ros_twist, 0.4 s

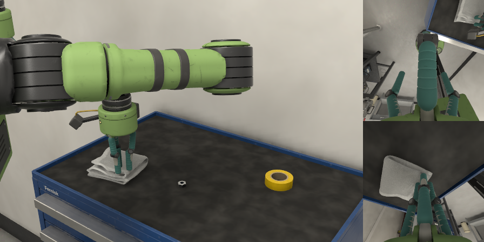R 359 -303 1002, 0 0 -100, -91 -42 0, 18. L 409 -61 1207, 0 0 -100, 0 -100 0, 102. Camera -570 -331 1517, 91 -11 -41, -13 -99 -2

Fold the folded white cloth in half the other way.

right_twist: {linear: {x: 0.081, y: 0.059, z: 0.049}, angular: {x: 0.00, y: -0.01, z: -0.61}}
right_gripper: {position: 0.033}
left_twist: {linear: {x: 0.000, y: 0.000, z: 0.000}, angular: {x: 0.00, y: 0.00, z: 0.00}}
left_gripper: {position: 0.102}
